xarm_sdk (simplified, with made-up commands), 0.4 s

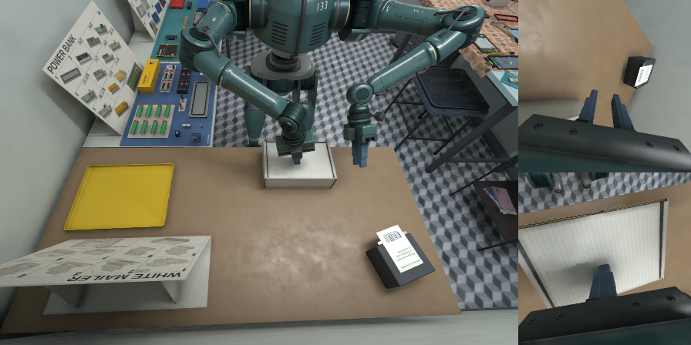R 501 -10 87, -1 24 -97, -1 97 24, 0. L 534 181 123, 68 13 -72, 72 9 69, 26. Base. Camera 928 -180 726, -51 5 -86, 4 100 4
right.set_servo_cartesian([500.6, -10.3, 87.2, 166.2, -0.2, -179.4])
right.set_gripper_position(0)
left.set_servo_cartesian([533.7, 181.5, 123.0, 136.4, -1.9, 99.2])
left.set_gripper_position(201)
base.move(0.0, 0.0, 0.0)

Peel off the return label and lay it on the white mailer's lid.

right.set_servo_cartesian([524.2, -49.5, 131.7, 168.5, -0.4, -179.4])
left.set_servo_cartesian([651.7, 205.6, 104.1, 122.5, -2.2, 107.8])
base.move(0.1, 0.0, 0.0)
